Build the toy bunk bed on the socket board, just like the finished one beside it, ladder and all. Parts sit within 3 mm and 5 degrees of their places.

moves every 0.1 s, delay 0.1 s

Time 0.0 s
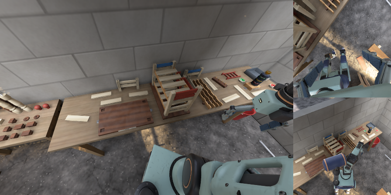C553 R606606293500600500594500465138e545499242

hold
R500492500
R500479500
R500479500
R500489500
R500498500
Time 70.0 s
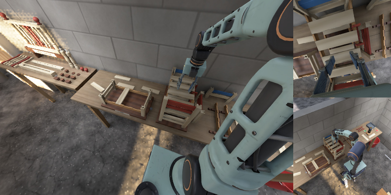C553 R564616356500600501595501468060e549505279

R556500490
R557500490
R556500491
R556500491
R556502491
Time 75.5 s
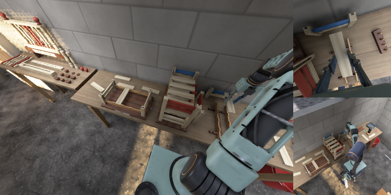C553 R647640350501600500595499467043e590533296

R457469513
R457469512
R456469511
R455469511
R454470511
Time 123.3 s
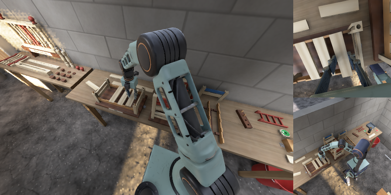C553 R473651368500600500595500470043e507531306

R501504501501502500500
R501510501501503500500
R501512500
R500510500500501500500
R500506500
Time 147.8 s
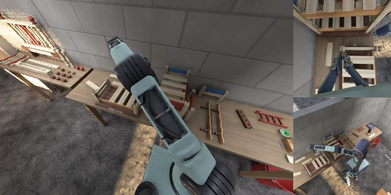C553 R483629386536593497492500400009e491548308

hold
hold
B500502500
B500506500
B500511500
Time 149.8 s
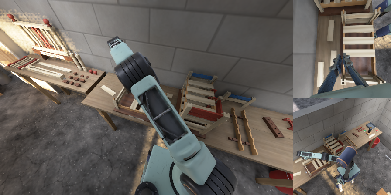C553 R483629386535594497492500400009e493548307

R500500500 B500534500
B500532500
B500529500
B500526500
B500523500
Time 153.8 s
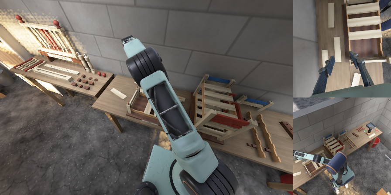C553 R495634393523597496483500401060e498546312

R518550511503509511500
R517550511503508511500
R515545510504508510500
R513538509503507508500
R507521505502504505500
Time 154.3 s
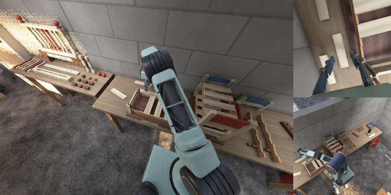C553 R504659399503600499468500405060e508550320

R502506502
R500499500
hold
R500503500
R500514499
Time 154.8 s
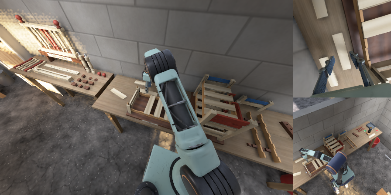C553 R505662400500600500466500406060e511552322

R499526498500499500500
R500528499
R500521500
R500511500
hold
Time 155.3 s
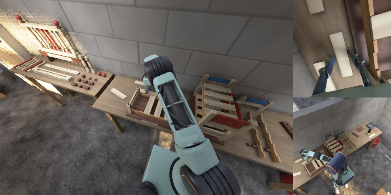C553 R505674399500600500467500406060e510557324

hold
R499499500500500500460
R499500500500500500460
R500500500500500500460
R500500500500500500460
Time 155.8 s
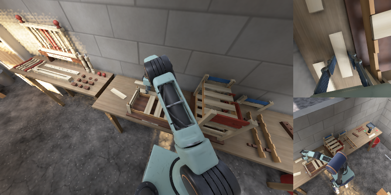C553 R505674399500600500467500406044e510558324

R500500500500500500490
R500500500500500500490
R500500500500500500490
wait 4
R500492500
R500484500
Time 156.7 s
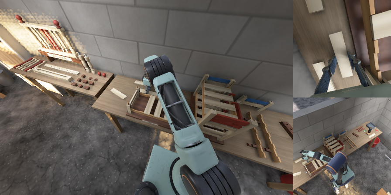C553 R505674399500600500467500406043e510558324

R500473499500499500500
R499465497500497500500
R498456495500494500500
R498450493500492499500
R497447492500491499500
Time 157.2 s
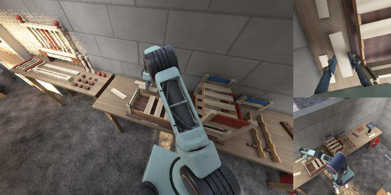C553 R504656398500600501473501404043e511548320

R497447491499490500500
R497453489499488500500
R496460488499486500500
R494472486500483500500
R494485485500482500500
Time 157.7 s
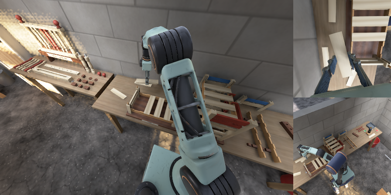C553 R502630392500600501495501400043e513533310

R494495485499482500500
R494498485499482500500
R494500484500482500500
R495500484500482500500
R495500484499482500500
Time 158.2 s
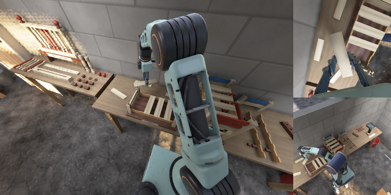C553 R499628383500600501529501404043e515525304

R494500485499482500500
R494501484500482500500
R494501484500482500500
R494503485500482500500
R495505485500482500500
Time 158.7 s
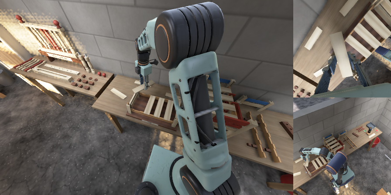C553 R496628375500600501560500420043e517520299

R494509484499482500500
R495512484499482500500
R495515485500482500500
R495517485500482500500
R494523485500483500500
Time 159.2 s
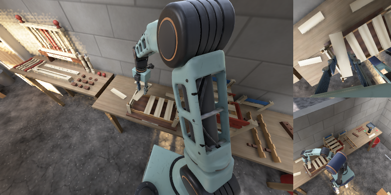C553 R493635366500600500584500445043e518518296

R494530486500484500500
R496536490500489500500
R499534495500495500500
R500522499
hold
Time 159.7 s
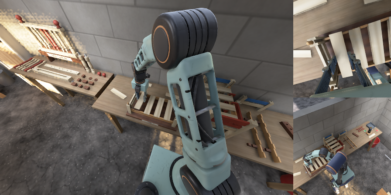C553 R491651361500600500593500464043e516522300

hold
R500499500
R500500500500499500500
R499502499500498500500
R498505498500497500500
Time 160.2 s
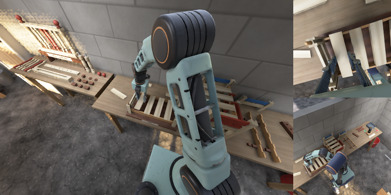C553 R491652361500600500593500464043e516523301

R498508497500497500500
R499508498500498500500
R499508499
R500508500
R500505500
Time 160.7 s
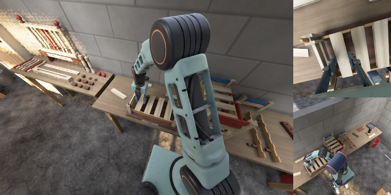C553 R490656360500600500595500468043e515524302

hold
hold
R500500500500500500510
hold
hold
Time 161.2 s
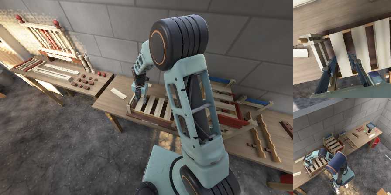C553 R490657360500600500595500468050e515525303

hold
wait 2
R500489500
R501477500500500500477
R504470499
R510471497
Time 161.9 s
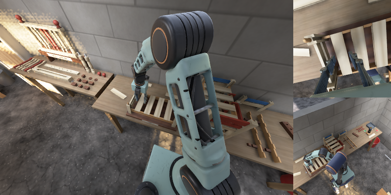C553 R490652360500600500595500468053e516522301

R525475494
R540480491
R549482490
R550482489
R551482489
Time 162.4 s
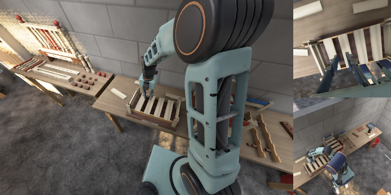C553 R505639357500600501595500468030e525513292

R550483489
R551483489
R551482489
R551482489
R551483489
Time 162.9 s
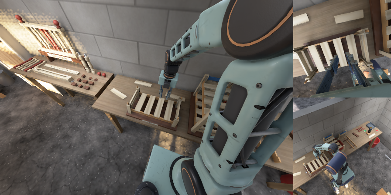C553 R533629350500600501595501468030e537506281

R551483488
R550483488
R550482489
R551483490
R551487489
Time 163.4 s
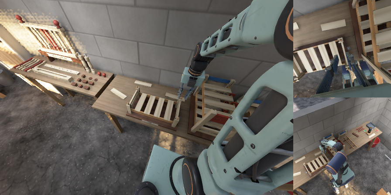C553 R561620344500600500595501468030e544503271

R553492488500499499500
R552495489
R553497489
R553498488
R553497488
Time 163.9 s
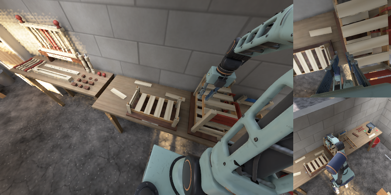C553 R589615338500600501595500469030e550503271

R554497488
R554498488
R554499488
R554499488e520510515
R552500489
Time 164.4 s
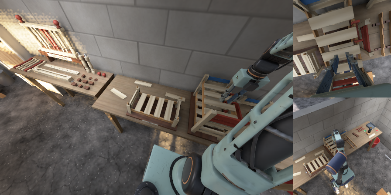C553 R618614331500600500595500468030e560506276

R551500489
R548500489
R541500491
R532501493
R524503495
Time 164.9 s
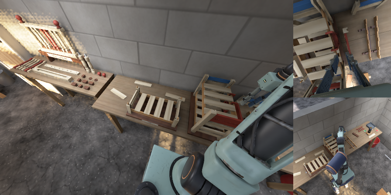C553 R644614325499600500595501468030e573513283

R515504497
R507505498
R503505500
R502505500
R502506500
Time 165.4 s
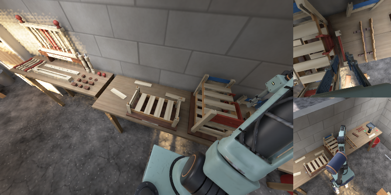C553 R651616323500600500595500468030e578516284

R501506500
R500506500
R500506500
R500506500
R500506500
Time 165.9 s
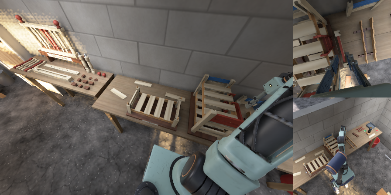C553 R652619323500600500595500468030e579517285

R500506500
R500506500
hold
hold
hold
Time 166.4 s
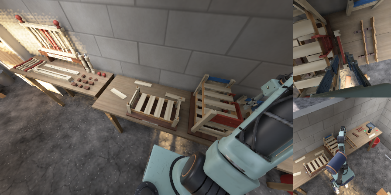C553 R652622323500600500595500468030e580518286

R500517502
R500533504
R500541504500501501500
R500536503500501500500
R500529500
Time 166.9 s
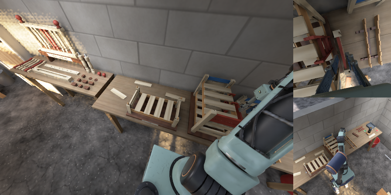C553 R652634324499600500595501468030e583522289

R500521500
R500510500
R500503501
hold
R500500500500500500470
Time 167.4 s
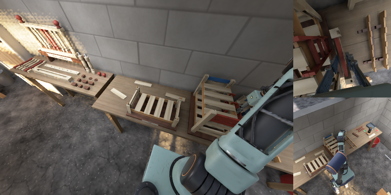C553 R652643325500600500595500468030e586525291

hold
hold
hold
hold
hold
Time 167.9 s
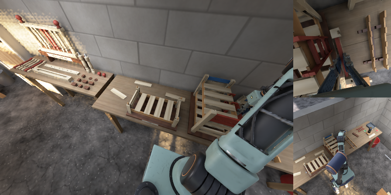C553 R652643325500600500595500468010e586525291

hold
hold
R500492500
R500482500
R499469501
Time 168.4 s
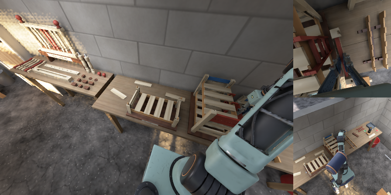C553 R652641325500600500595500468009e585525291

R497460502
R494451503
R492446504
R491445505
R490447506
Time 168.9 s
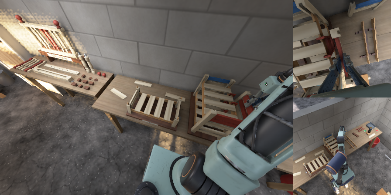C553 R649617326500600500595500468009e578517286

R492453505
R493459504
R495468503
R496476502
R497481502
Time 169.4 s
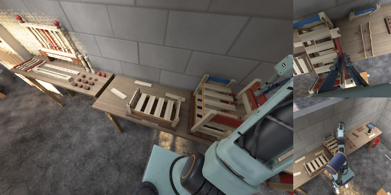C553 R646595328500600500595500468009e573512281

R497484502
R497485502
R497484501
R498484501
R497484502
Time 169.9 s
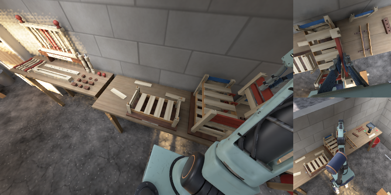C553 R644585330500600500595500467009e571511280

R496486503
R494487504
R488491506
R481495510
R473498514
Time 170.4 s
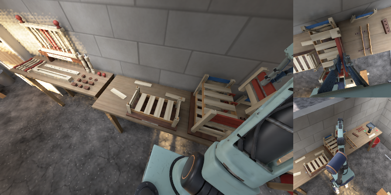C553 R640580332500600500595500467009e570510280

R466499518
R458500521500499501500
R452501522
R448501522
R447502520
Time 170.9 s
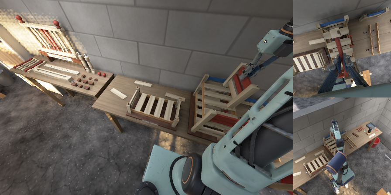C553 R619580342500600500595500468009e561507278

R446503518
R446503517
R446502517
R445503516
R445505515
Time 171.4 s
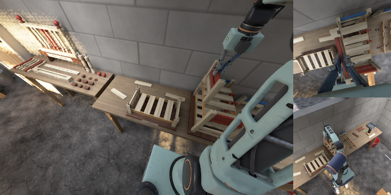C553 R589582353500600500595500468009e551504274

R447505514500499500500
R446506513
R444507512
R445507511
R445506510
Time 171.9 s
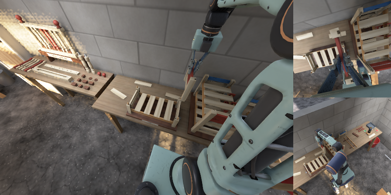C553 R560585360501600500595500469009e545503274

R446506509500499501500e486503506
R444506509e485503508
R444506509e486504509
R444506508
R444507506
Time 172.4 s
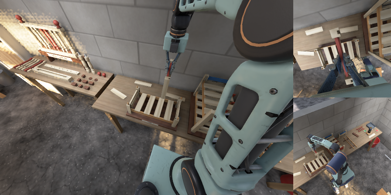C553 R530589365500600500595500470009e537505278

R444506505
R445506503
R443506501500499501500
R443506499
R444506497
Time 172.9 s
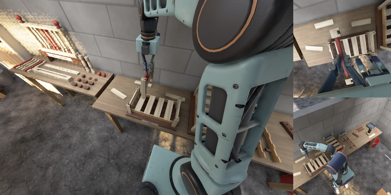C553 R499592367500600500596500470009e528509284

R446507496
R452509497
R469517498
R486523499
R498517499
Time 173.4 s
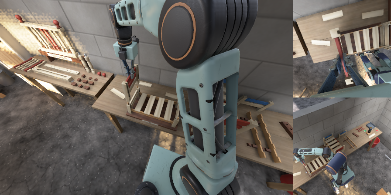C553 R476599366500600500596500471009e519514290

hold
R501499500
hold
R500501500
R499505500500502499500
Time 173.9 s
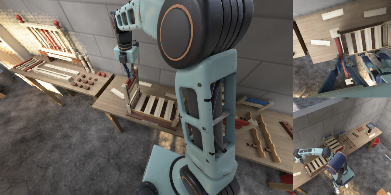C553 R476602366499600500596501470009e518514290

R498509500500503499500
R498512501500502499500
R499514500
R500513500
R500510500
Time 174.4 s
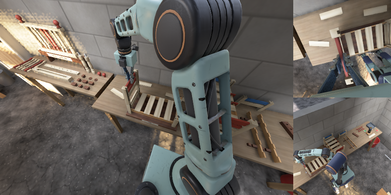C553 R475608366501600500595499468009e516516292

R500506500
hold
hold
R500500500500500500521
R500501500
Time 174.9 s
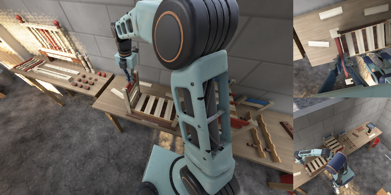C553 R475610366501600500595499468009e516516292

hold
hold
hold
hold
R500488500
R501477500500500500508
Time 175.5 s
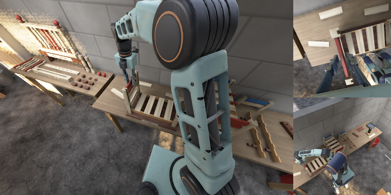C553 R475610366501600500595499468030e516516292

R507473499
R515477500
R531485501
R546494500
R553499500
